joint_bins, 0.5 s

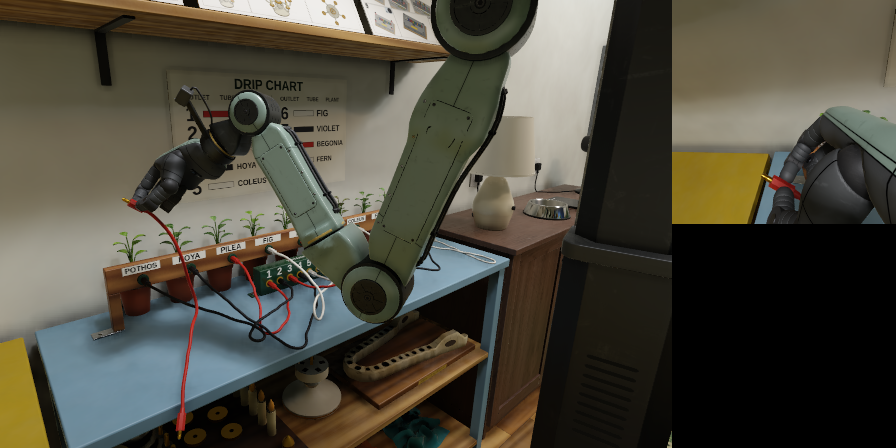R joints -13 12 134 13 -96 57, 568 213 1080, 14 71 -69, 94 -31 -13, 0, tips 22 42 128, 25 67 131, 8 54 75, -13 52 67. Torso joints 655. Base. Camera -109 573 1263, 56 -78 -28, -81 -59 1

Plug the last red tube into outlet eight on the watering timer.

172 119 152 130 112 132 0 129 129 128 128 128 128 128 128 128 128 128 128 128 128 128 128
